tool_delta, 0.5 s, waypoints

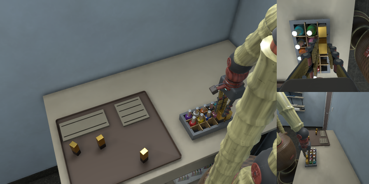R 328 893 651, 0 100 0, 37 0 -93, 20. Base. Camera 1011, -3 76 65, 100 3 0

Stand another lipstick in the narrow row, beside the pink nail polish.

R500500526500501500510 B500501500
